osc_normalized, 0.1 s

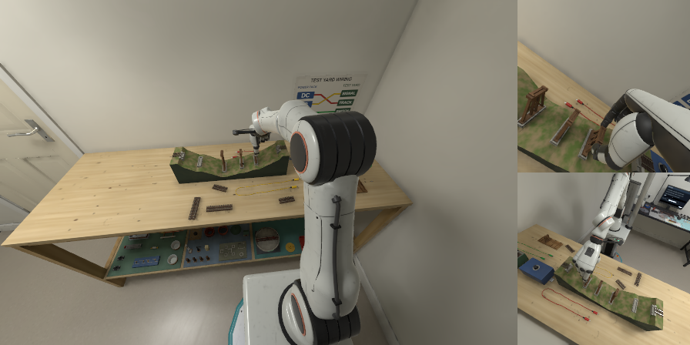R 747 89 151, 6 0 -100, 100 1 6, 23, tips 22 37 177, 22 97 178, 9 64 88, -14 61 79, -31 59 72. Base. Camera 22 148 726, 69 -7 -72, -10 -99 0

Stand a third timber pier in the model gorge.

[0.011, 0.004, -0.012, 0.004, 0.043, 0.013, 0.90, 0.000, 0.000, 0.000, 0.000, 0.000, 0.000, 0.000, 0.000, 0.000, 0.000, 0.000, 0.000, 0.000, 0.000, 0.000, 0.000, 0.000, 0.000]
